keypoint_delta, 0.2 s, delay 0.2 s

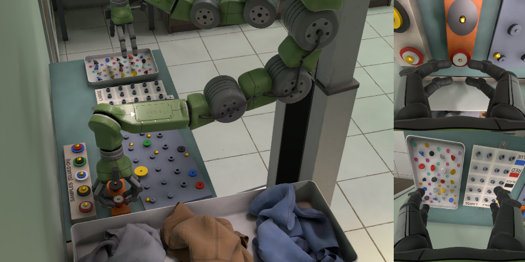R -248 1010 1659, 0 100 0, 38 0 -92, 126, tips 18 -74 147, 18 74 147, -18 74 147, -18 -74 147. L -207 1134 1034, 6 98 -20, 96 0 26, 25, tips 18 21 131, 18 -21 131, -18 -20 130, -18 20 130. Base. Camera 1174, 0 65 76, 100 0 0

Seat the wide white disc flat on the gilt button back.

R500500500r500500500 L496479530510499489484498490t500505500i500493499m500493500r500507500 B500500500
